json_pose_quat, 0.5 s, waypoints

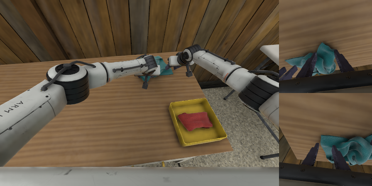R 737 -207 804, 54 11 -84, -13 99 5, 46. L 666 -36 802, 55 1 -84, -1 100 0, 62. Base. Head 0 55. Camera 142 0 1351, 58 0 -81, 0 -100 0
{"right": {"position": [0.737, -0.207, 0.804], "rotation": [0.283, -0.054, 0.957, 0.043], "gripper": 0.046}, "left": {"position": [0.666, -0.036, 0.802], "rotation": [0.285, -0.005, 0.958, 0.001], "gripper": 0.062}, "base": [0.000, 0.000, 0.000], "head": [0.001, 0.952]}

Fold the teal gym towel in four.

{"right": {"position": [0.736, -0.207, 0.781]}, "left": {"position": [0.665, -0.036, 0.778]}}
